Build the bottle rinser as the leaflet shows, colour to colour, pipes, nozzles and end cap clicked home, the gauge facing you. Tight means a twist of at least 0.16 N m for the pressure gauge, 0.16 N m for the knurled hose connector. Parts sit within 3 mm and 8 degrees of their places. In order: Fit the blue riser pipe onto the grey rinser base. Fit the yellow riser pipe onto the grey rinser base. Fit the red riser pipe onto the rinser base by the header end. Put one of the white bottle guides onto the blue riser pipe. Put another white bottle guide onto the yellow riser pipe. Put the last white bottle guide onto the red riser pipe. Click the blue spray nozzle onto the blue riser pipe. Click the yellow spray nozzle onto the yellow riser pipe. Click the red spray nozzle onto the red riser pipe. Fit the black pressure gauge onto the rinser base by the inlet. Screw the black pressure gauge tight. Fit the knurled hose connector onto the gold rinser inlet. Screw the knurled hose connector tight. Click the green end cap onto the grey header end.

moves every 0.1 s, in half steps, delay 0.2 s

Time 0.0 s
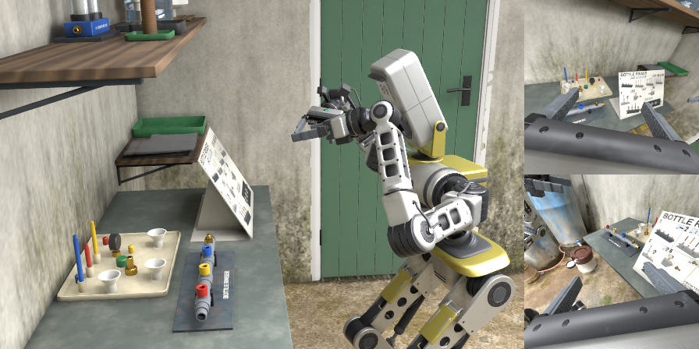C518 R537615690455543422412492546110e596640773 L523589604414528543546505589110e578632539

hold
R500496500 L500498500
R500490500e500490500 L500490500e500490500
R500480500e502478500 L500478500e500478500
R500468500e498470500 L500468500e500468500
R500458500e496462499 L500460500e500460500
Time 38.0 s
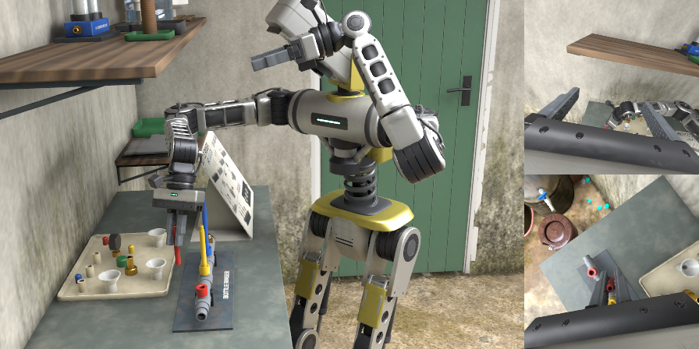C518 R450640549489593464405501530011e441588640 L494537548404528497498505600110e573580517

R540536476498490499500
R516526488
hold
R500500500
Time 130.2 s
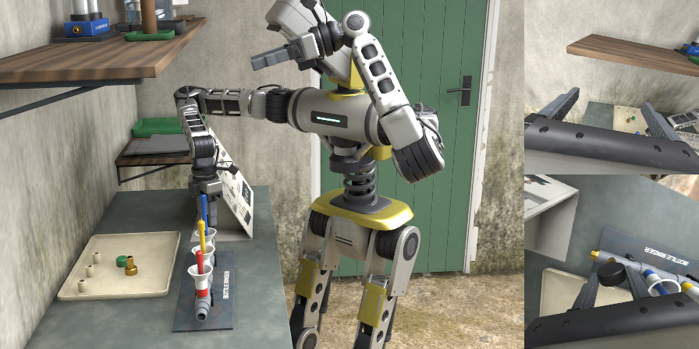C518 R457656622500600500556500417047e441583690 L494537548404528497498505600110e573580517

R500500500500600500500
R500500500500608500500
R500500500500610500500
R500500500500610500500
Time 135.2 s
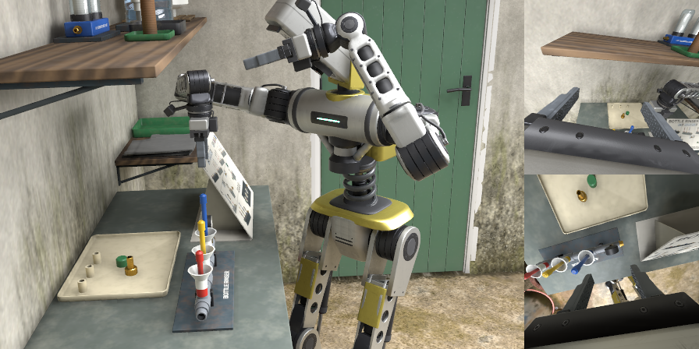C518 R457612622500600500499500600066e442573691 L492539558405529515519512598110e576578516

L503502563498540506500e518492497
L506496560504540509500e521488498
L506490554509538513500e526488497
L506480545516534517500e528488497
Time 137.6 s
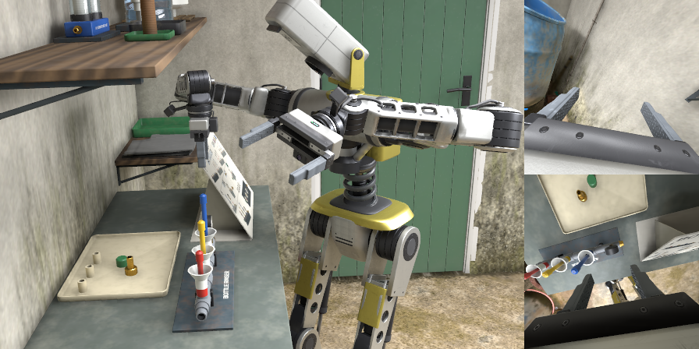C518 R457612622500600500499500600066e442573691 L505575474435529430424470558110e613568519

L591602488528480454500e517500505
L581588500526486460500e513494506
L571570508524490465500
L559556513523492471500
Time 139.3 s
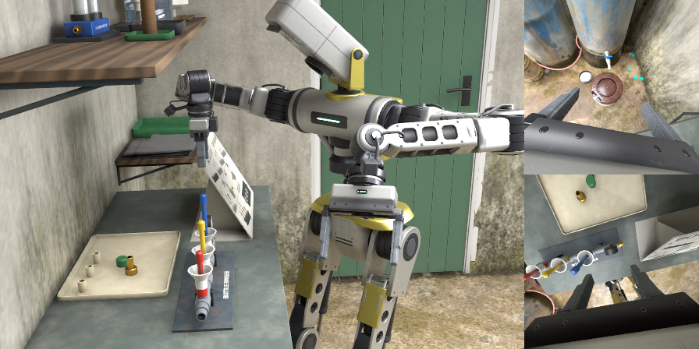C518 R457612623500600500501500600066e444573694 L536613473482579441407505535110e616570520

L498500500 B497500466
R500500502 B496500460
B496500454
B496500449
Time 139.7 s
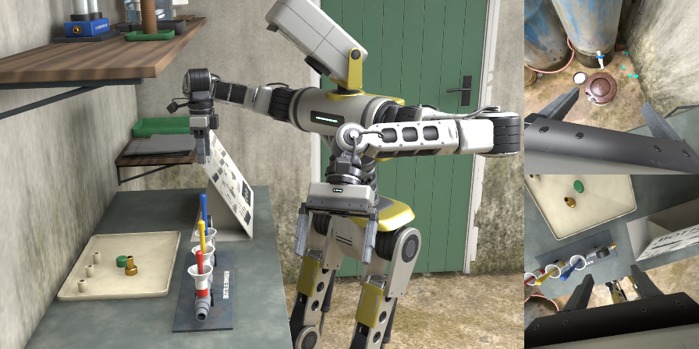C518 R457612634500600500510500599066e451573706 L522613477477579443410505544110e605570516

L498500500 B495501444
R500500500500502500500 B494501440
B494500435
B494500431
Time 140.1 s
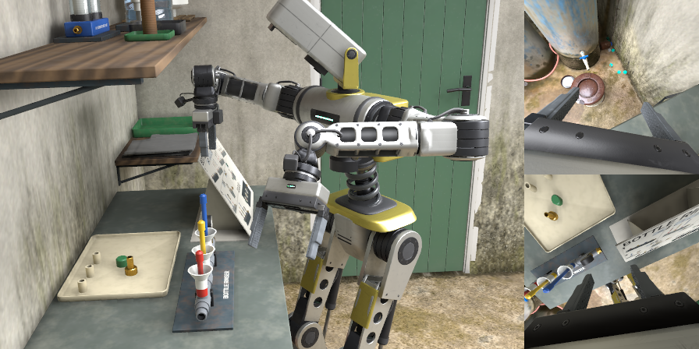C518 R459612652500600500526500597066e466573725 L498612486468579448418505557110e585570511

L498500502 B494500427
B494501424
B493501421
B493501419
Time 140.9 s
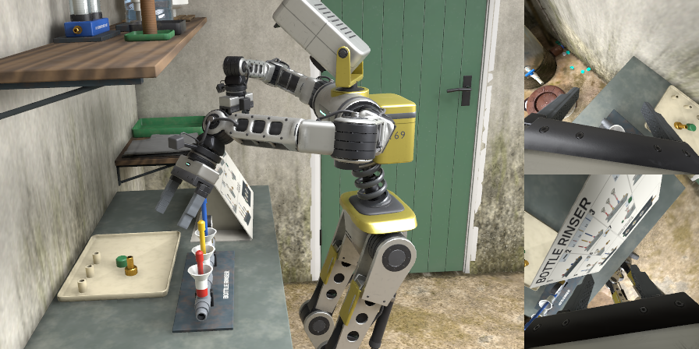C518 R482612699500600500567500574066e521573762 L443612533448579468452505588110e530569517

B492501415
B493501416
B493500418
B493500420
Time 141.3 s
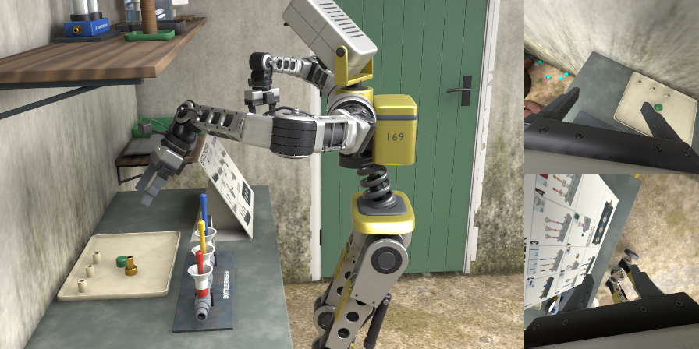C518 R503612719500600500584500555066e557573769 L423612569442579482477505597110e504569530

B493501422
B494501425
B494500428
B494500432
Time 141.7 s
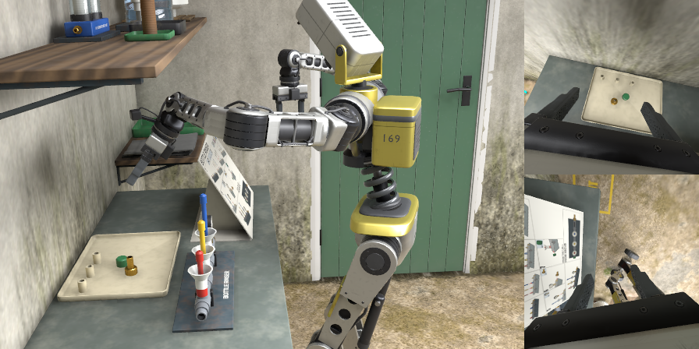C518 R527612732500600500594500533066e591573768 L413612606439579496501505600110e482569549

R500500500 B494500436
B495501440
L499500497 B495501445
B495500450
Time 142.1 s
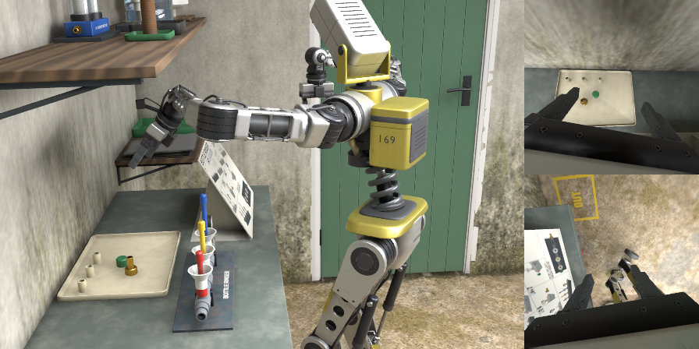C518 R549612739500600500599500513066e618573761 L412612638439579509521505598110e468569568

B496500455
R500500500 B497500461
B497500467
B498500474
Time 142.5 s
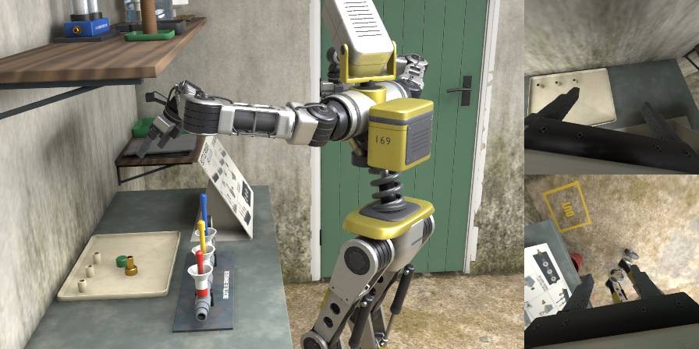C518 R566612740500600500600500498066e636573753 L415612661441579518535505594110e461570582

L500500498 B498500480
R498500500 B499500486
R498500500500498500500 L498500498 B499500493
hold
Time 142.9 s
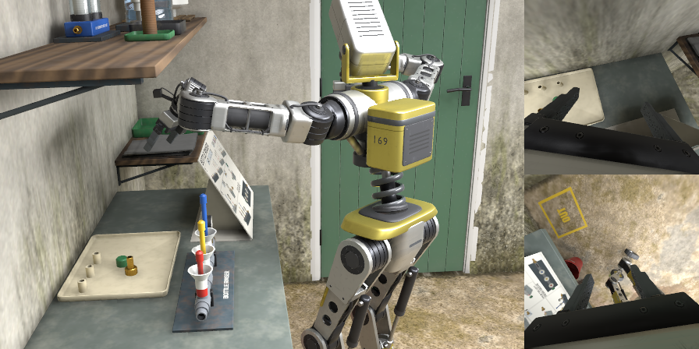C518 R574612740500600500600500491066e644573749 L418612672443579522542505591110e458570589

L500500498
hold
hold
hold
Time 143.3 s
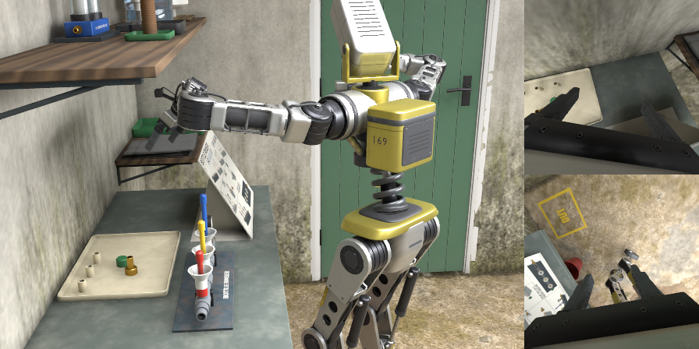C518 R574612740500600500600500491066e644573748 L418612673443579523543505590110e459570589

E506500
E524499
E550498
E581497
E609496
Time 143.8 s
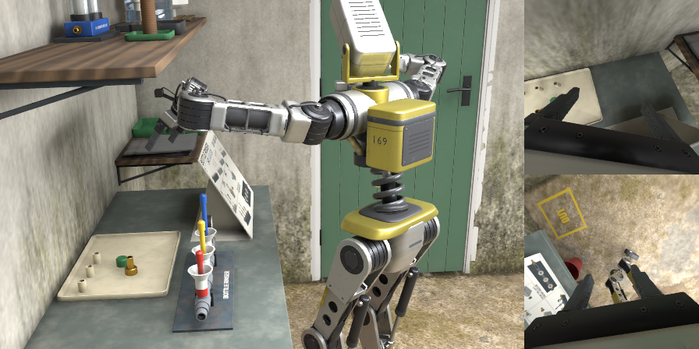C518 R574612740500600500600500491066e645573748 L418612673443579523543505590110e458570589

E633494
E650493
E661493
E663493
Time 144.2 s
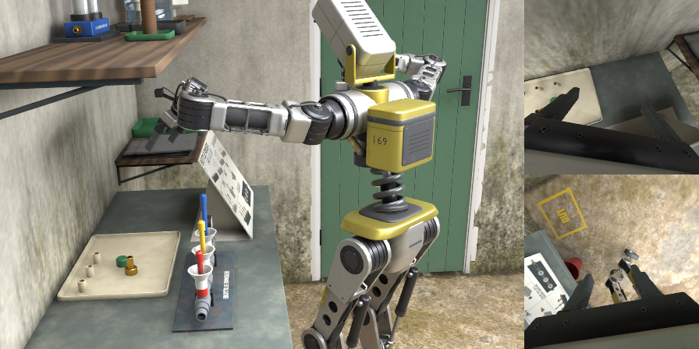C518 R574612740500600500600500491066e645573748 L418612673443579523543505590110e458570589

E657494
E644494
E623495
E596496
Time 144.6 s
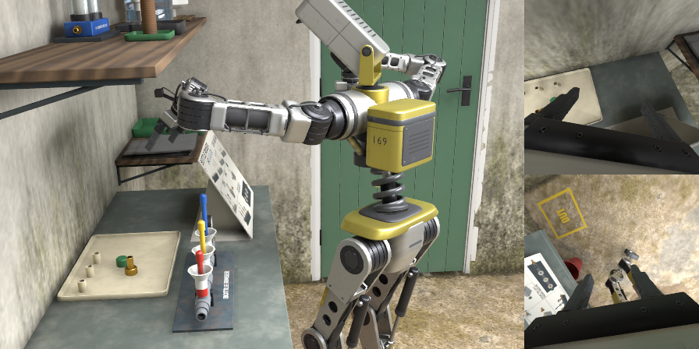C518 R574612740500600500600500491066e645573748 L418612673443579523543505590110e458570589

E565497
hold
hold
hold
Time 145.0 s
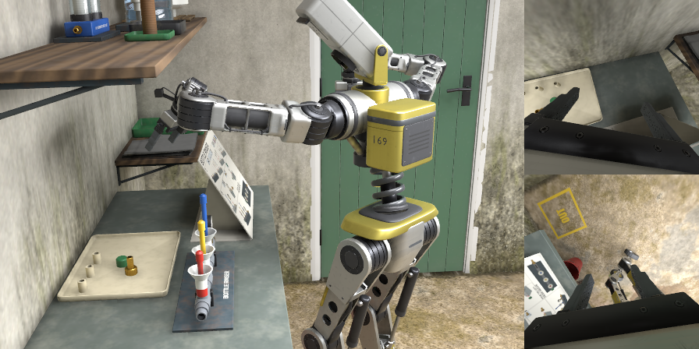C518 R574612740500600500600500491066e645573748 L418612673443579523543505590110e458570589

hold
hold
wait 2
L488502476500500500460
L475506449500496500460
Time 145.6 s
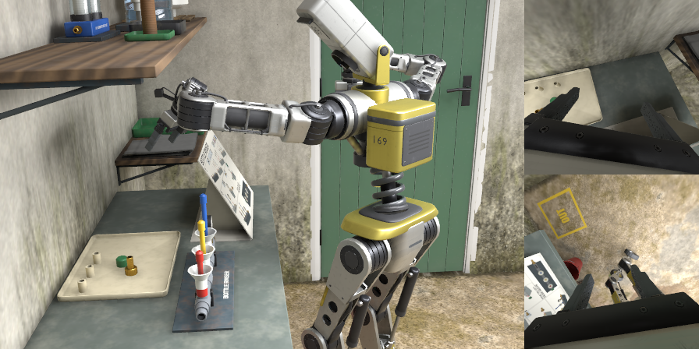C518 R574612740500600500600500491066e645573748 L418612673443579523543505590110e458570589

L455514431496482501460
L440524425491466502463
L434532423490454506500
L437538422490448507500
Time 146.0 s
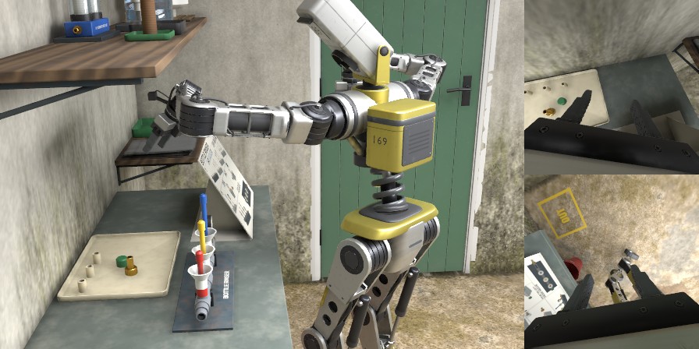C518 R574612740500600500600500491066e645573748 L411614661441579516534507594047e460573583

L446542420488446511500e492504521
L456546421487446515500e491504524
L465546424489446518500e490508526
L474548424490446520500e490514526
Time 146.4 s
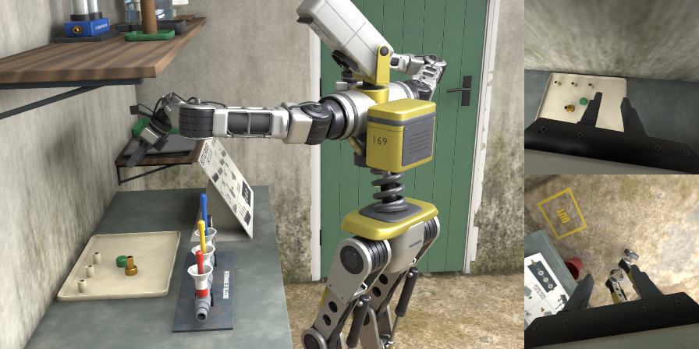C518 R574612740500600500600500491066e645573748 L398623644436575485495516599034e459574586

L481548426489448524500e489518530
L490550426489450526500e492516529
L498552427487452530500
L505556424487452532500
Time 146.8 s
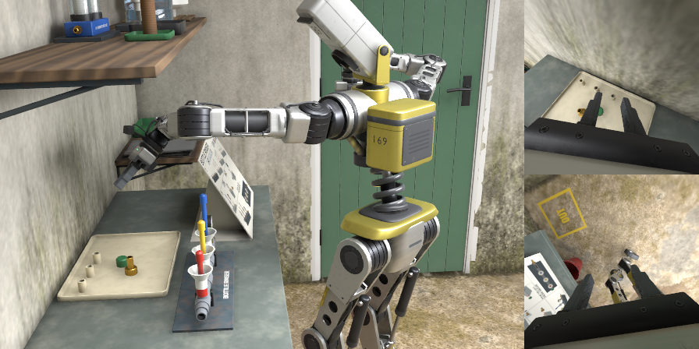C518 R574612740500600500600500491066e645573748 L393634628437562454455519587034e457578592

L515560425486454534500
L525564428486458534500
L534566439489464532500
L537566450490470528500
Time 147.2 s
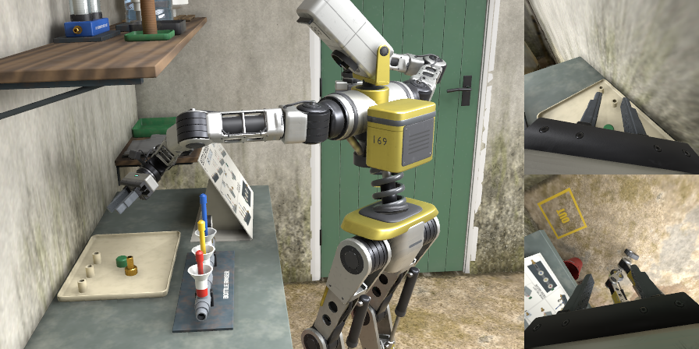C518 R574612740500600500600500491066e645573748 L394646611446542427424512564034e455586599

L534560468492480521500
L527550485495490511500
L516528496
L504510499
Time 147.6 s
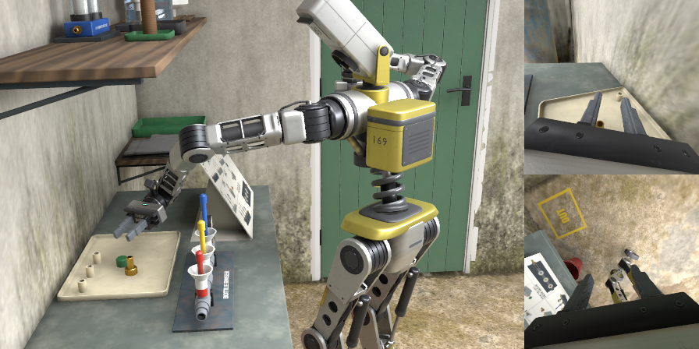C518 R574612740500600500600500491066e645573748 L402660602454526415412500548034e456596605

hold
hold
L499528502
L499554502
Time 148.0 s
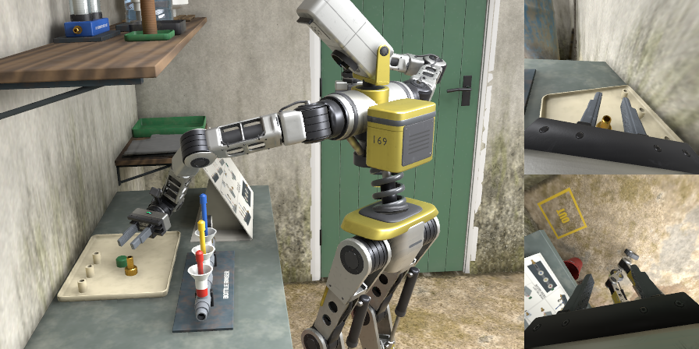C518 R574612740500600500600500491066e644573748 L403662601455526415412500547034e456597606

L501560502
L499546502
L500526500
hold
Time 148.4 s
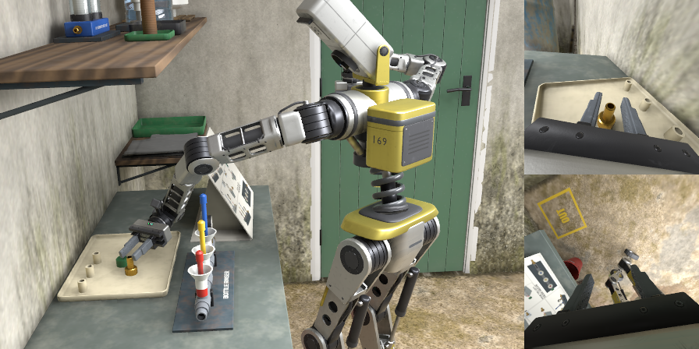C518 R574612740500600500600500491066e644573748 L403673602455526415412500547034e458605611

hold
hold
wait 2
L500500500500498500466
hold
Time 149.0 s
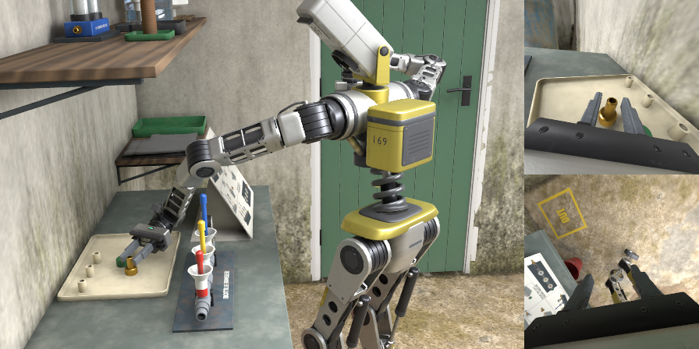C518 R574612740500600500600500491066e644573748 L403674602455526415412500547034e458606612

hold
hold
L500484500e495482496
L500456500e488462482
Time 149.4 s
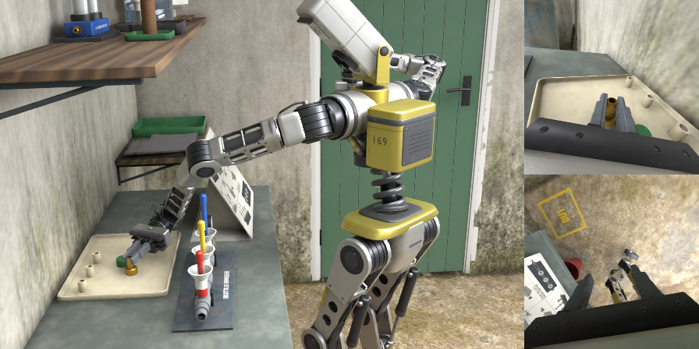C518 R574612740500600500600500491066e644573748 L403674602455526414411500546017e458606612

L505434504507494506500e488448470
L514432510520482518500
L521444521530472527500
L527460530534466533500
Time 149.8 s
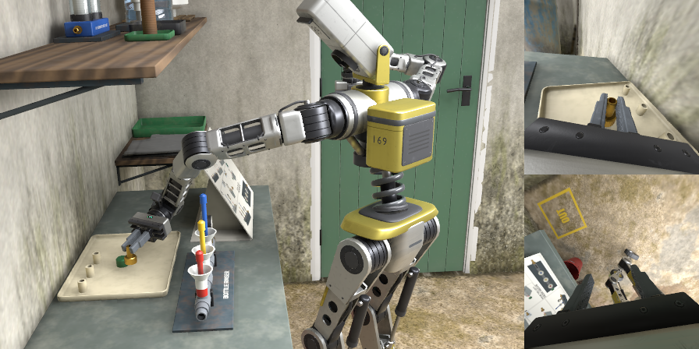C518 R574612740500600500600500491066e645572748 L404663603458530414409491541017e456597606

L529474535534462535500
L531486538532458534500
L531496538528456535500
L528500539526456534500
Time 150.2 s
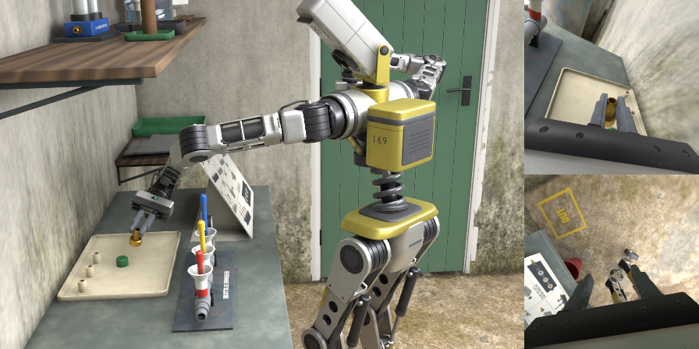C518 R574612740500600500600500491066e645573748 L410656610474544414408461509017e455594605

L528502539526456534500
L529504537524454534500
L529508535520452533500e501500517
L529508535518450530500e497494524
